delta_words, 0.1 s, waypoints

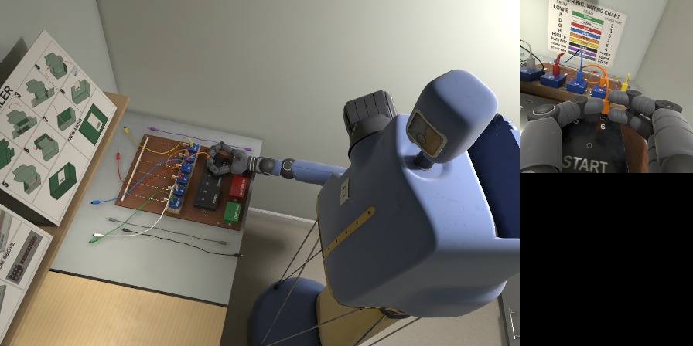R -45 1491 1046, -98 11 19, 16 -21 96, 5, tips 0 -15 158, 15 11 160, -15 14 159. Base. Camera 1557, 10 83 55, 99 -12 0

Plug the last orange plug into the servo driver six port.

R left 1 close 5t500506497i500495497m500494497 B500500500
